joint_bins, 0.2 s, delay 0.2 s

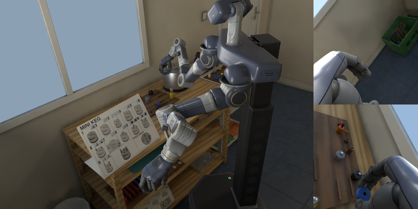R joints 55 47 27 80 19 -115 -69, 328 -601 194, 1 0 -100, 100 4 1, 19, tips 14 28 125, 24 61 126, 6 64 125, -10 43 56, -22 42 51. L joints 3 73 69 97 -38 -99 -65, 445 502 258, 0 0 -100, -95 -33 0, 45, tips 15 -17 124, 24 -76 126, 7 -77 125, -10 -40 66, -21 -39 60. Torso joints 602. Base. Camera 406 1125 979, 1 -85 -52, -100 4 -8

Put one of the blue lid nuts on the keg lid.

167 148 90 97 163 128 116 12 128 128 128 128 128 128 128 128 128 128 128 128 128 128 128 128 128 128 128 128 128 128 118 128 128 128 128 128 128 128 128 128 128 128 128 128 128 128 128 128 128 128
